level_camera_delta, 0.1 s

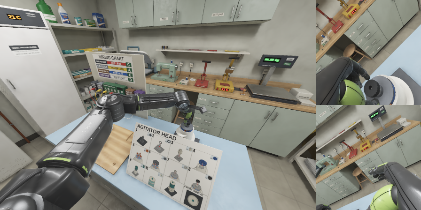R 504 179 143, -60 38 70, 77 4 63, 96, tips 15 -12 123, 21 106 124, 4 106 125, -13 107 122, -28 104 102. L 182 427 495, 1 100 1, -62 1 -78, 28, tips 15 -17 124, 15 -77 126, 6 -43 74, -10 -40 66, -21 -39 59. Base. Camera 648, 0 53 85, 100 0 0

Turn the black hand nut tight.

R500500500500500500500 L499500500500500500501t500500500i500500500m499500499r500500500l500500500 B500500500
